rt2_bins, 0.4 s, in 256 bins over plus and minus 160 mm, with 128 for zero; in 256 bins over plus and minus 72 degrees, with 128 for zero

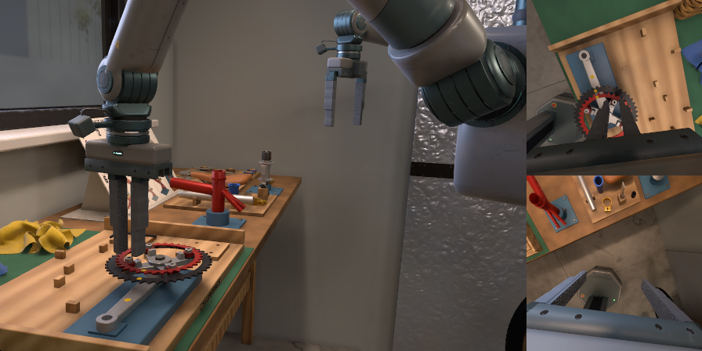R 510 -113 1087, 0 0 -100, 0 -100 0, 128. L 444 590 908, 0 0 -100, 93 36 0, 22. Camera -173 958 1158, 66 -73 -18, -73 -68 4

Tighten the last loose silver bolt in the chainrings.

0 128 128 128 128 128 128 0 128 128 124 128 127 193 210
